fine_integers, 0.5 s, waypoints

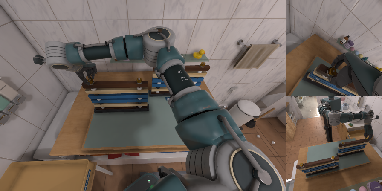R 635 -31 1147, 0 0 -100, 83 -55 0, 30, tips 14 25 124, 24 70 125, 6 69 125, -10 42 57, -22 41 52. Base. Head -32 50. Camera 121 -43 1528, 55 -34 -76, -53 -85 0
63518,-3067,114738,27653,14821,16,3001,1421,2477,12400,2415,7019,12519,551,6936,12510,-989,4212,5714,-2189,4082,5152,0,0,0,-5587,8655

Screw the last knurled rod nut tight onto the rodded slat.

63486,-3180,114625,17240,26197,9,3508,1523,2199,12400,2373,7239,12524,657,7177,12505,-987,4119,6293,-2157,3979,5664,-6,-7,-4,-5584,8655
